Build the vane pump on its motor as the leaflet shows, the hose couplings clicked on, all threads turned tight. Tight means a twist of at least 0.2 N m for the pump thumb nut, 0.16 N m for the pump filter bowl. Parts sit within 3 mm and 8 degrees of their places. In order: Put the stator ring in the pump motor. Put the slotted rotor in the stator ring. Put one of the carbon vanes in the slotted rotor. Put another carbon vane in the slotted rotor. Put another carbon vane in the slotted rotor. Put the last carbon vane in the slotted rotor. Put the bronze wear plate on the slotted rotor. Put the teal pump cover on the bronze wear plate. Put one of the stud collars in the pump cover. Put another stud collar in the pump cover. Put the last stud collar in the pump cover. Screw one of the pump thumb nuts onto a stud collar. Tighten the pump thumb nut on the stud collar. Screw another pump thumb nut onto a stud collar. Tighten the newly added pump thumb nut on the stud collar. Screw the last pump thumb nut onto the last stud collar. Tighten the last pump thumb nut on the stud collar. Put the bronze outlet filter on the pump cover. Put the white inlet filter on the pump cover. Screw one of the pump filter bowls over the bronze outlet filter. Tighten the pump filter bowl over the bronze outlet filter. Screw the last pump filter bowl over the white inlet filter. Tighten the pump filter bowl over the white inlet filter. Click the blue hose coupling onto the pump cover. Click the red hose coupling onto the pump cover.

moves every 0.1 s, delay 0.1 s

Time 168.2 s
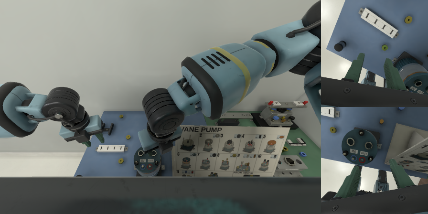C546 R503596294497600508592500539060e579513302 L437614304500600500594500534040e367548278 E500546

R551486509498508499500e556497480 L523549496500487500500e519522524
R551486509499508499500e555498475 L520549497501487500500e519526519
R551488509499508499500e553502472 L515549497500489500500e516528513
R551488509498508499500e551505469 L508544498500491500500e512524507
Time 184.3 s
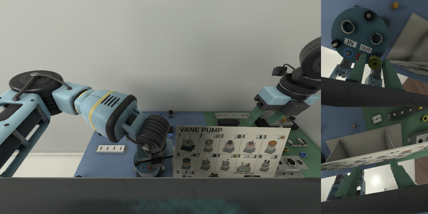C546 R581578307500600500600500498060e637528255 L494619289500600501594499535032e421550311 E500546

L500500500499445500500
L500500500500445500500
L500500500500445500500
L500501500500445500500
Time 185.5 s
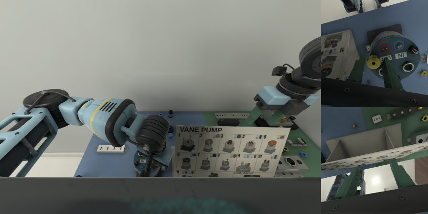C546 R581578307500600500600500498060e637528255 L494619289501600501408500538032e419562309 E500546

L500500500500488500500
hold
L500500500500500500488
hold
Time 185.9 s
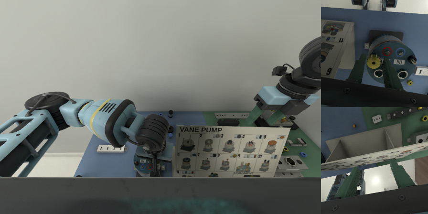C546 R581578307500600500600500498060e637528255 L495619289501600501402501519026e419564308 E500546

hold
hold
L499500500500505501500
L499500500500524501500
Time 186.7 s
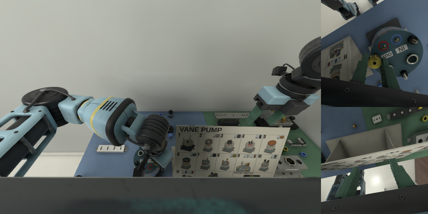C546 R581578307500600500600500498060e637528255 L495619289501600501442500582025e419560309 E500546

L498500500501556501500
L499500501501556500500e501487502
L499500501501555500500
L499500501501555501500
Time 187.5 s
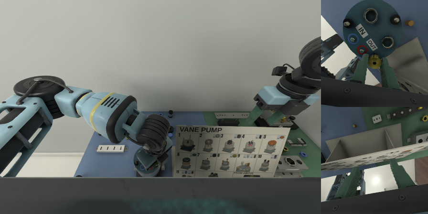C546 R581578307500600500600500498060e637528255 L494619289500600500587499549025e421551311 E500546

L499500501501556500500
L499500501501556500500
L500500501501555500500
L500500501501555500500e502490500
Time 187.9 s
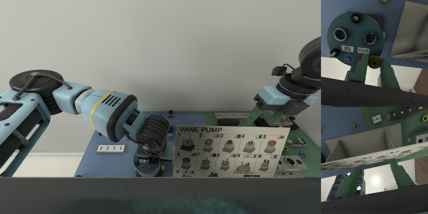C546 R581578307500600500600500498060e637528255 L494619289500600500595500468025e421548311 E500546

L500500501501555500500
L500500501501555500500
L500500501501556500500
L500500501501556500500e503491501
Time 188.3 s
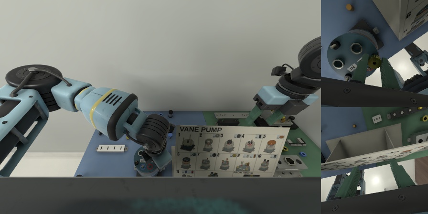C546 R581578308500600500600500498060e637528255 L494619289500600500540500408025e422545311 E500546

L500500501501551500510
L501500501501532500508
hold
hold
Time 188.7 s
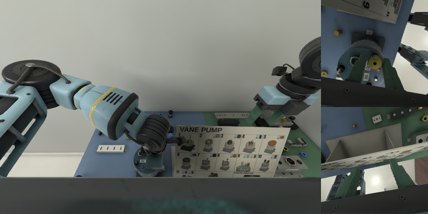C546 R581578307500600500600500498060e637528255 L494619289500600501491501400033e423543311 E500546

hold
L499500500500500500500
hold
L500500500
hold
L500500500500496500500
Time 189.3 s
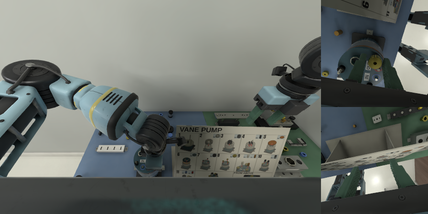C546 R581578307500600500600500498060e637528255 L494619289500600501491501400033e423542311 E500546

L500500500500477500500
L500500500500456500500
L500500500499447500500
L500500500499445500500
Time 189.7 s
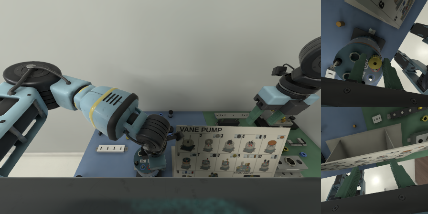C546 R581578307500600500600500498060e637528255 L494619289500600501535501406033e422545311 E500546

L500500500500445500500
L500500500500445499500e498504500
L499500500500445499500
L499500500499445500500
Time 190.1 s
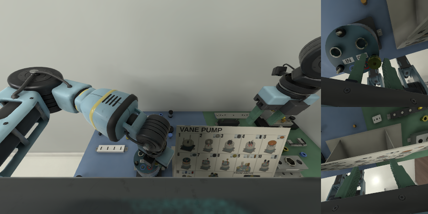C546 R581578307500600500600500498060e637528255 L494619289501600501593500463033e421547311 E500546

L500500500499445500500
L501500500499445500500
L500501500500445500500
L500501500500444500500
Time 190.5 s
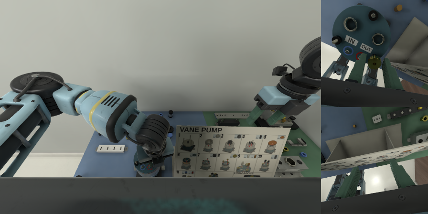C546 R581578307500600500600500498060e637528255 L494619289500600501590499544033e421551311 E500546

L500500500499445500500
L500500500499445500500e498506498
L499500500500445500500
L500500500500445500500
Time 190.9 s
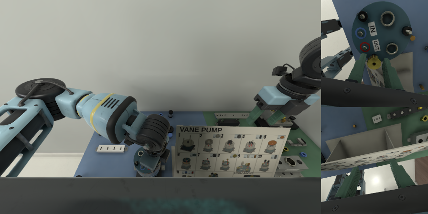C546 R581578307500600500600500498060e637528255 L494619289500600501527499596033e420555310 E500546

L500501499499445500500
L500500500500445500500
L500500500500445500500
L500500500500445500500
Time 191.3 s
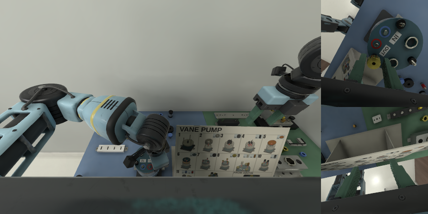C546 R581578308500600500600500498060e637528255 L494619289500600501447499585033e419560309 E500546

L500500500500444500500
L500500500500448500500
L500500500500468500500e499504500
L500500500500489500500
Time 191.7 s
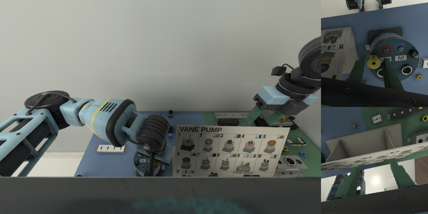C546 R581578308500600500600500498060e637528255 L494619289500600501403500524033e419564309 E500546

hold
L500500500500501500488
hold
L500500500500500500500
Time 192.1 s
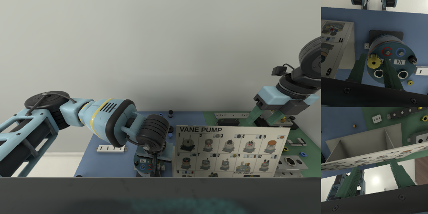C546 R581578307500600500600500498060e637528255 L495619289501600501402500520026e419564309 E500546

hold
L499500500500504500500
L499500500500523500500
L499500500500544500500
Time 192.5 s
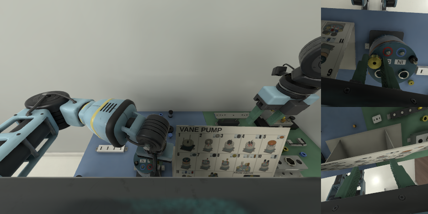C546 R581578307500600500600500498060e637528255 L495619289501600501404500527024e419563309 E500546

L499500500501554500500
L499500500501556500500
L498500500501556501500e501486503
L498500500501556501500
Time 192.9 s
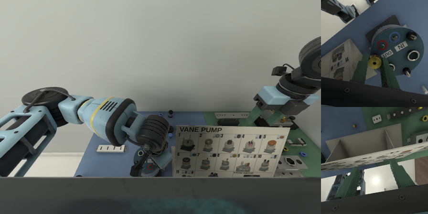C546 R581578307500600500600500498060e637528255 L495619289501600501451500587024e419558310 E500546

L498500501501556501500
L499500501501556501500
L499500501501556501500
L499500501501556500500e502487501
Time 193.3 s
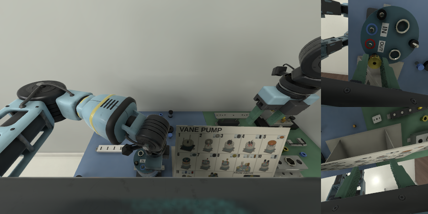C546 R581578307500600500600500498060e637528255 L495619289501600501532499595024e420555310 E500546

L499500501501556500500
L499500501501556500500
L499500501501555500500
L499500501501555500500
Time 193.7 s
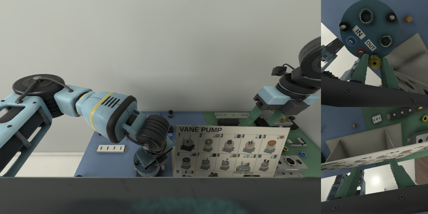C546 R581578307500600500600500498060e637528255 L494619289501600500592499539024e421550311 E500546

L499500501501556500500e502489501
L500500501501556500500
L500500501502555500500
L500500501501555500500
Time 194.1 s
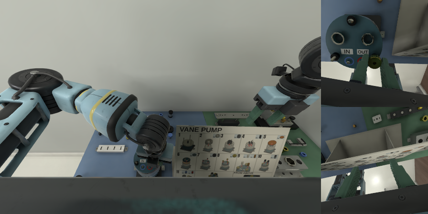C546 R581578307500600500600500498060e637528255 L494619289500600500591500458024e422547311 E500546

L500500501501555500500
L500500501501555500500e502490500
L500500501501556500500
L500500501501552500510
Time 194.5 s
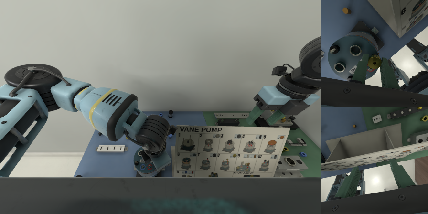C546 R581578307500600500600500498060e637528255 L494619289501600501540500408024e422544311 E500546

L501500501501532500508
hold
hold
L499500500500500500500
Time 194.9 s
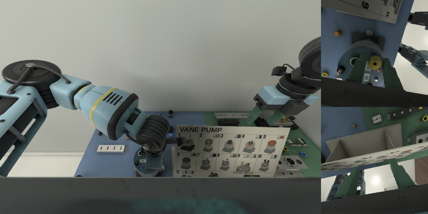C546 R581578307500600500600500498060e637528255 L494619289501600501491501400032e423543311 E500546

hold
hold
hold
L500500500500477500500
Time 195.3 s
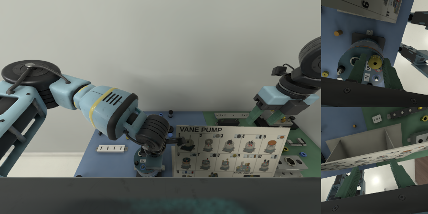C546 R581578307500600500600500498060e637528255 L494619289501600501491501400032e423543311 E500546

L500500500500454500500
L500500500499445500500
L500500500499445500500e499504500
L500500500499445500500
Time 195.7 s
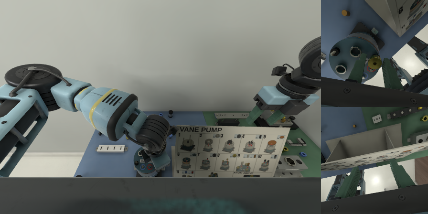C546 R581578307500600500600500498060e637528255 L494619289500600501562501422032e422545311 E500546

L500500500500445500500
L500500500500445500500
L500500500500445500500
L500500500499444499500
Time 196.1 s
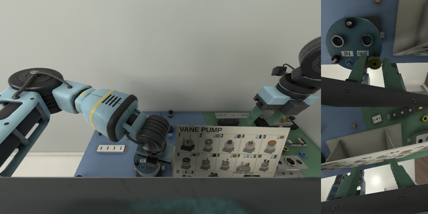C546 R581578307500600500600500498060e637528255 L494619289500600501599500483032e422547311 E500546

L500500500499444499500
L500500500499445500500
L500501500500445500500e500506500
L500500500500445500500
